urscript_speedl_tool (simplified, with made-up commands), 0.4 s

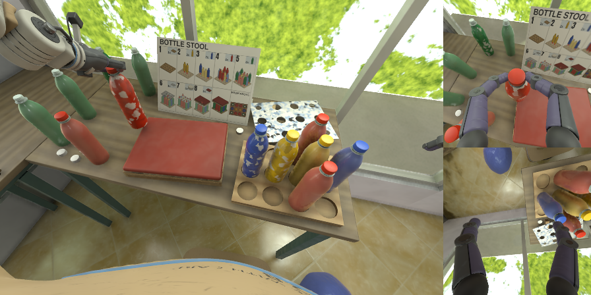R 448 262 171, 7 99 13, -90 0 44, 126, tips 0 -74 146, 0 74 147. L -313 284 495, -2 64 77, 100 0 3, 24, tips 0 20 145, 0 -21 146. Base. Head 9 53. Camera 1390, 0 80 60, 100 0 0

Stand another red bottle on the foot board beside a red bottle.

right: speedl(in_tool([0.000, -0.001, 0.000, 0.00, 0.00, 0.00]), a=5)
right: rq_move(0)
right: set_thumb([0.000, 0.000, 0.000])
right: set_index([0.000, 0.000, 0.000])
left: speedl(in_tool([-0.009, 0.239, -0.011, -0.35, 0.00, 0.31]), a=5)
left: rq_move(235)
left: set_thumb([0.000, 0.000, 0.000])
left: set_index([0.000, 0.000, 0.000])
set_base([0.000, 0.000, 0.000])
set_head([0.00, 0.00])
